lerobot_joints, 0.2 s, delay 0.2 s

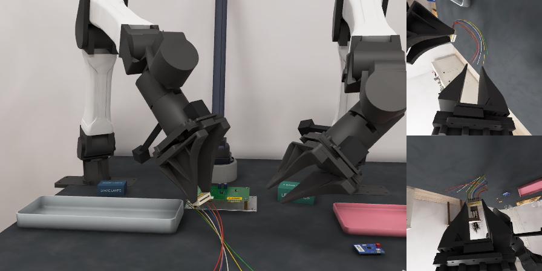R joints 39 18 94 33 74 -17, 393 8 99, 26 55 -79, -88 48 4, 31. L joints 6 10 110 33 47 25, 399 134 109, 25 -71 -66, -4 67 -74, 28. Camera 981 98 310, -97 -13 -20, -13 99 -1
{"right_j1.pos": 38.5, "right_j2.pos": 17.5, "right_j3.pos": 94.3, "right_j4.pos": 33.4, "right_j5.pos": 74.4, "right_j6.pos": -17.1, "right_grip.pos": 42, "left_j1.pos": 6.1, "left_j2.pos": 10.0, "left_j3.pos": 110.3, "left_j4.pos": 33.3, "left_j5.pos": 47.3, "left_j6.pos": 25.4, "left_grip.pos": 38}

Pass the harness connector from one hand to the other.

{"right_j1.pos": 35.2, "right_j2.pos": 20.8, "right_j3.pos": 89.3, "right_j4.pos": 36.9, "right_j5.pos": 64.0, "right_j6.pos": -33.4, "right_grip.pos": 37, "left_j1.pos": 8.9, "left_j2.pos": 8.6, "left_j3.pos": 121.1, "left_j4.pos": 10.2, "left_j5.pos": 41.9, "left_j6.pos": 39.4, "left_grip.pos": 38}
